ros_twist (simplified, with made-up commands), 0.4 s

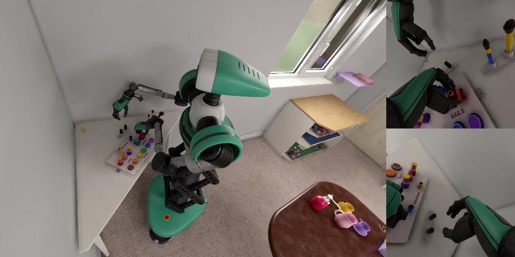R 430 -342 142, 0 1 -100, 77 64 0, 32, tips 15 23 124, 23 70 125, 6 70 126, -10 40 66, -22 39 59. L 295 -267 66, 2 -1 -100, -86 51 -2, 24, tips 15 -25 124, 24 -63 126, 6 -65 125, -10 -42 59, -22 -41 54. Base. Camera 292 571 1019, -28 -66 -70, -96 16 23

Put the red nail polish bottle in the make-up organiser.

right_twist: {linear: {x: 0.000, y: 0.000, z: 0.000}, angular: {x: 0.00, y: 0.00, z: 0.00}}
right_gripper: {position: 0.032}
right_thumb: {thumb_x: 0.000, thumb_y: 0.000, thumb_z: 0.000}
right_index: {index_x: 0.000, index_y: 0.000, index_z: 0.000}
right_middle: {middle_x: 0.000, middle_y: 0.000, middle_z: 0.000}
right_ring: {ring_x: 0.000, ring_y: 0.000, ring_z: 0.000}
right_little: {little_x: 0.000, little_y: 0.000, little_z: 0.000}
left_twist: {linear: {x: 0.004, y: -0.003, z: -0.007}, angular: {x: -0.08, y: 0.08, z: 0.13}}
left_gripper: {position: 0.009}
left_thumb: {thumb_x: 0.000, thumb_y: 0.000, thumb_z: 0.000}
left_index: {index_x: 0.000, index_y: 0.000, index_z: 0.000}
left_middle: {middle_x: 0.000, middle_y: 0.000, middle_z: 0.000}
left_ring: {ring_x: 0.000, ring_y: 0.000, ring_z: 0.000}
left_little: {little_x: 0.000, little_y: 0.000, little_z: 0.000}
cmd_vel: {linear: {x: 0.000, y: 0.000}, angular: {z: 0.000}}
